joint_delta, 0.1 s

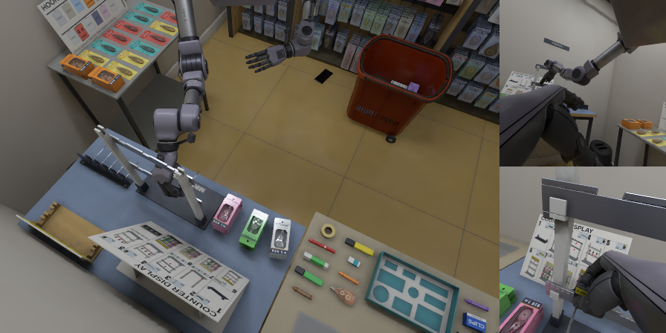R joints 41 -6 69 -9 -62 40, 740 -213 204, 28 32 -90, 86 -50 9, 7, tips 15 35 124, 21 58 125, 5 57 125, -12 43 56, -28 41 51. L joints -60 14 138 100 -60 -55, 81 39 142, -16 -87 -46, -76 41 -50, 96, tips 15 12 123, 26 -105 124, 5 -106 125, -16 -106 122, -40 -102 103. Torso joints 517. Base. Camera 1135 -5 1072, -48 1 -88, 3 100 -1

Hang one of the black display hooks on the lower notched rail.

R497500495499508501493t502520492i499490496m500489494r500500500l500500500 B500500500
